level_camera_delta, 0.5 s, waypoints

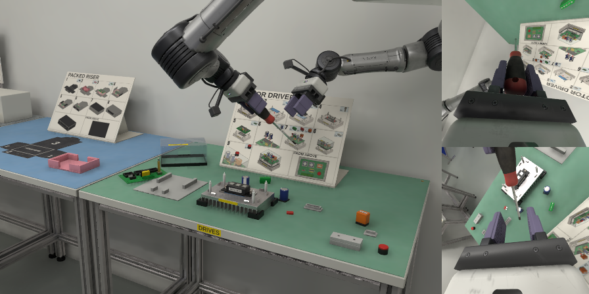R 222 242 1242, -59 69 -41, -36 23 91, 42. L 104 227 1199, 73 67 13, -36 22 90, 33. Base. Camera 1349, 0 28 96, 100 -1 0

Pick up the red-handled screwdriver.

R500500500 L490501498494472508487 B500500500
